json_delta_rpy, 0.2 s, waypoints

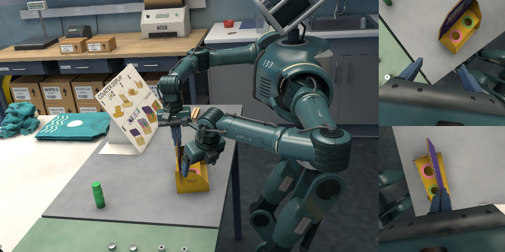R 440 120 156, -1 0 -100, 100 5 -1, 2. L 365 295 162, 24 -39 -89, -84 -54 1, 90. Base. Camera 309 1268 781, 7 -89 -44, -100 -3 -9

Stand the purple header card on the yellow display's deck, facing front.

{"right": {"position": {"x": -0.1, "y": 0.1, "z": 0.0}, "grip": 0.16}, "left": {"position": {"x": 10.0, "y": 0.6, "z": -1.5}}, "base": {"forward": 0.5, "left": 0.1, "turn_left": 0.0}}
